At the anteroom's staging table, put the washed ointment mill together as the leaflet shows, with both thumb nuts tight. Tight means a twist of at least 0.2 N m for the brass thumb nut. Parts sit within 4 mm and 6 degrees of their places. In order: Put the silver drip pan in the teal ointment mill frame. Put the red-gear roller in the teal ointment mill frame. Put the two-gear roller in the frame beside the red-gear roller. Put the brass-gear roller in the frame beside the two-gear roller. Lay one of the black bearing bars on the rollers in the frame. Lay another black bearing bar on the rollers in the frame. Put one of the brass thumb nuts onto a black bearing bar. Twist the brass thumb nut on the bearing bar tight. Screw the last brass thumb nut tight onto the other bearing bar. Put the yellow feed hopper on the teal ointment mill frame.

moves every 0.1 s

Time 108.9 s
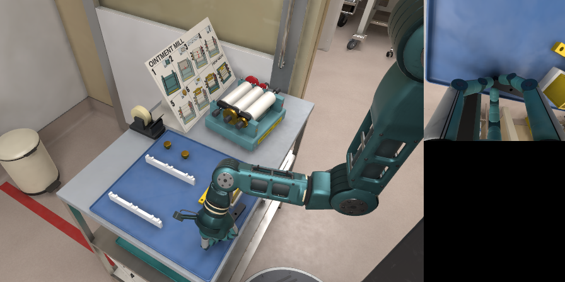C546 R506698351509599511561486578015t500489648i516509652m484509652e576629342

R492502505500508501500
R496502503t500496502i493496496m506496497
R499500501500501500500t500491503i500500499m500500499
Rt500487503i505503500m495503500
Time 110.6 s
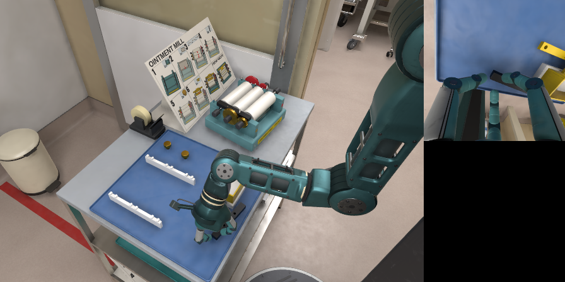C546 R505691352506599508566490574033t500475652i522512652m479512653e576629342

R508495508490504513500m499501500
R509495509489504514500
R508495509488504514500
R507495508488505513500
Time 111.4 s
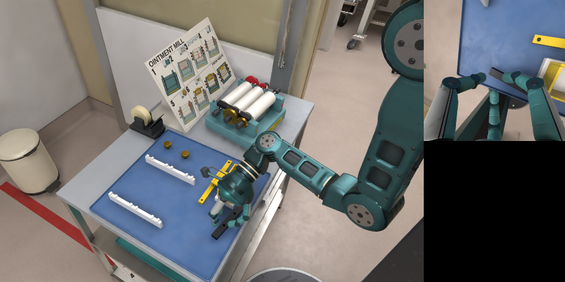C546 R511686359468592475569540560036t500474652i523513652m477513652e583628334

R502498502496502502500
R501499501
hold
hold
hold
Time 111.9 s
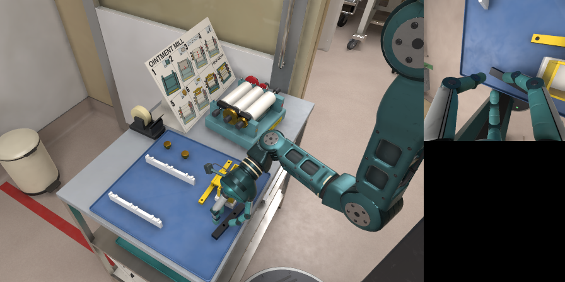C546 R511686359466590472570544557036t500474652i523513652m477513652e582628334

R500510500500499500500
R499520501
R499522501
R499521500
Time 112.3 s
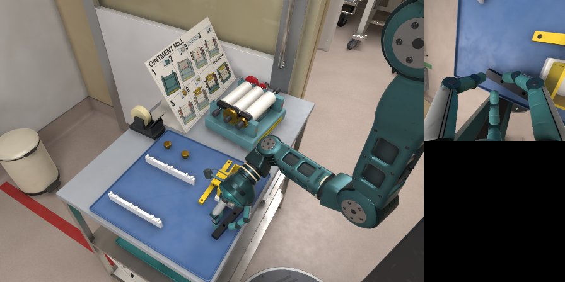C546 R511693359466590472569544558036t500474652i523513652m477513652e580629336

R500518500
R501514500
R500508500
hold
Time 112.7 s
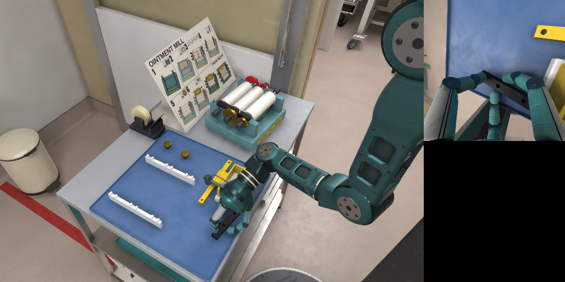C546 R511698359466590472569544558035t500474652i522513652m478512652e579629337

R500502500
Rt500505500i497498501m503498501
Rt500510500i492496501m507496501
Rt500507498i492496497m508496497
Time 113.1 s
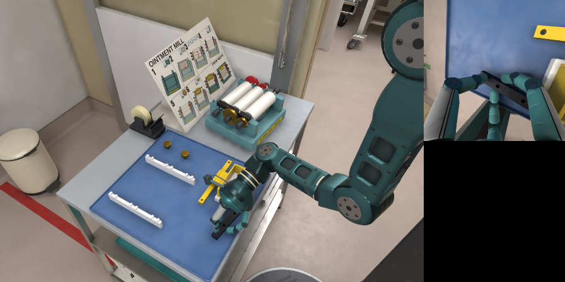C546 R511698360466590472569544558027t500478652i519511652m482511652e579629337

Rt500516492i480488488m520488488
Rt500522486i470483477m530483477
Rt500522487i469482476m532482476
R500493500t500514491
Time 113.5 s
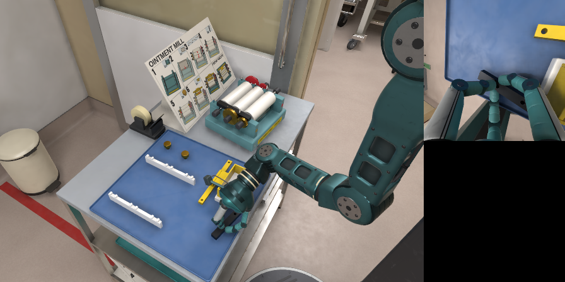C546 R511699359466590472569544558008t500499641i515509650m485509650e579629337

R500480500t500504499
R500474500t500498503
R500476500
R500484500t500498502
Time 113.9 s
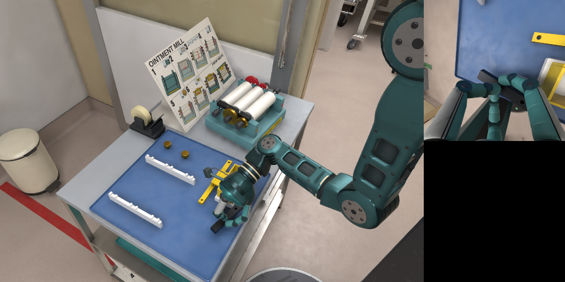C546 R511689360466590472569543558009t500504639i515509650m485508650e581628335

R500493500
R500498500
hold
Ri470483477
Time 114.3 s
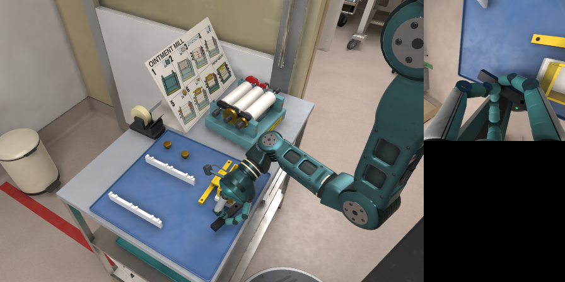C546 R511687359466590472569544558009t500504638i515509650m485508650e581628334

hold
hold
R502485504500502500500
R504468509500505500500
R507457510500506500500
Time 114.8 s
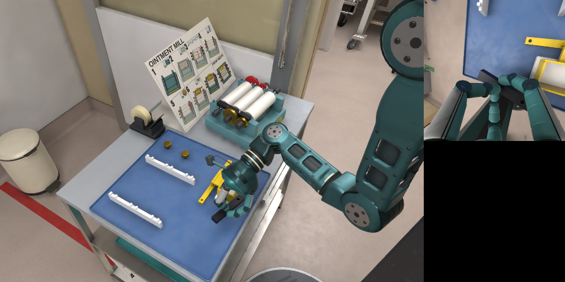C546 R512678362465590474572544554009t500504638i515509650m485508650e582628333

R510451510500507500500
R513449512500510499500
R514450515500512499500
R513456519500514499500
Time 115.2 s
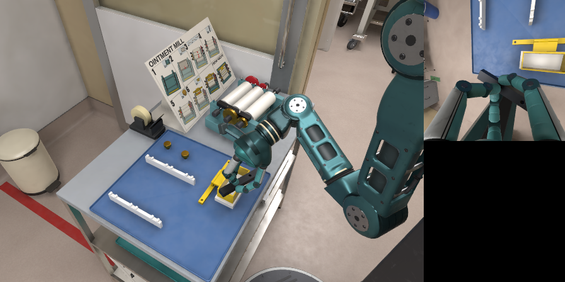C546 R518656368462590480580543542009t500504638i515509650m485508650e582628329

R512464524500517499500
R510475529500518499500
R508485533500519499500
R505493537501519499500
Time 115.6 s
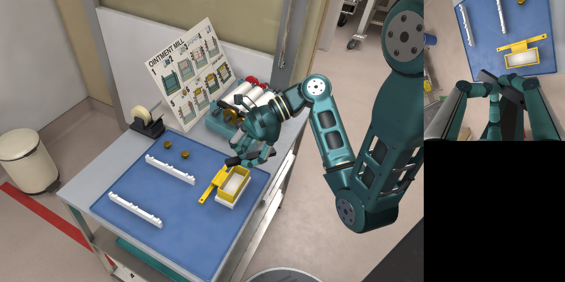C546 R522646382459591491589542518009t500504638i515509650m485508650e579628332

R503497541501519499500
R502499545500519499500
R501499550501518499500
R501500553501518499500
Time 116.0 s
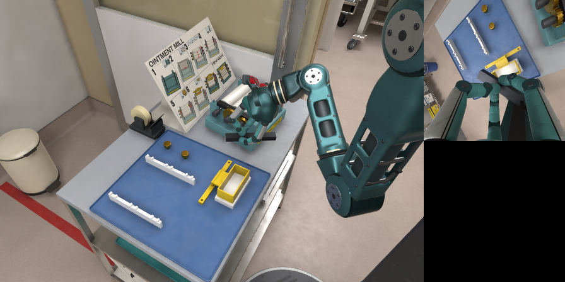C546 R523646403459591503591541493009t500504638i515509650m485508650e576629340

R502500554501517499500
R503501554501516499500
R504501554501515499500
R506502554501513499500
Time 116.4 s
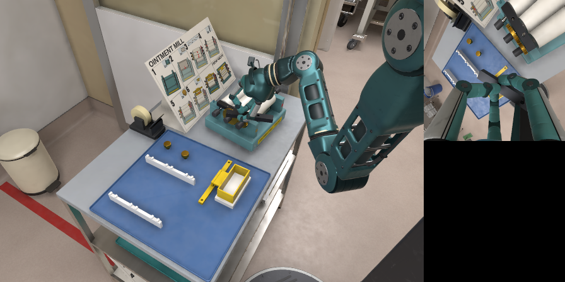C546 R524647427462592512587540471009t500504638i515509650m485508650e573628354

R507503554501513499500
R509504553500512500500
R510505553501511500500
R512507553501511499500
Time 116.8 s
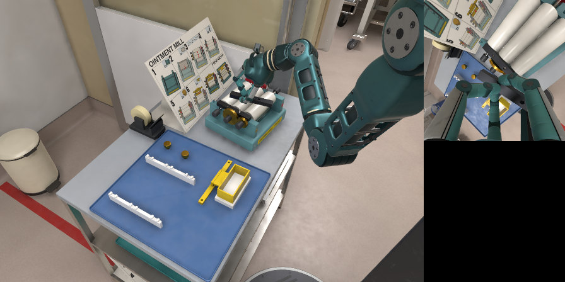C546 R528649451465592519581540456009t500504638i515509650m485508650e572625369

R513509552501510499500
R514510551501510500500
R515511550501509500500
R516513550501508500500
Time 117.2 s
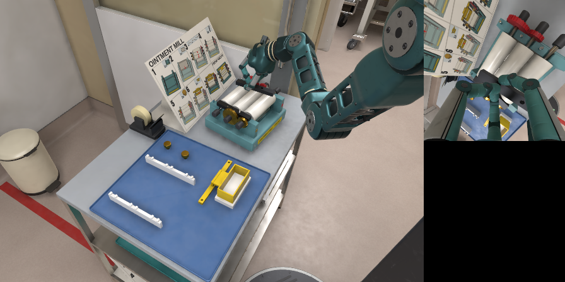C546 R535653474468592523574540445009t500504638i515509650m485508650e572618384

R517514549501508500500
R517514543501508499500
R517513537501507499500
R514510526501505499500
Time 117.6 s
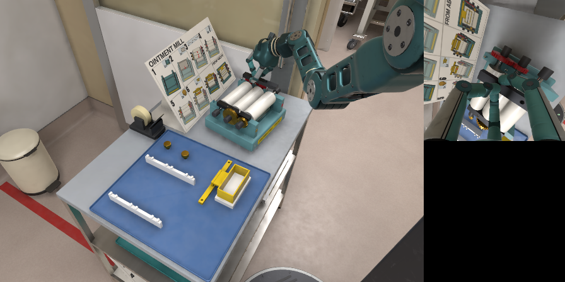C546 R542659492471592527567540438009t500504638i515509650m485508650e573608399

R511506517501504499500
R506503508500503499500
R502501502
R500500500
hold
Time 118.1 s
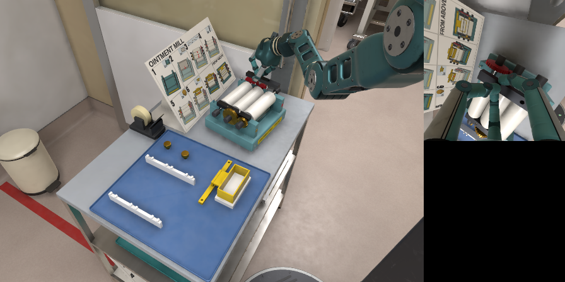C546 R545661496473592528566539435009t500504638i515509650m485508650e574604403

hold
R499501501
R498502502
R499503501
R500505500
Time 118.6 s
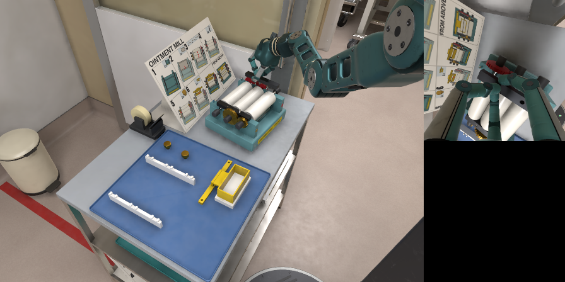C546 R544662496473592528566539436009t500504638i515509650m485508650e573603404

R500506500501500500500
R500507500
R500508499
R500508500
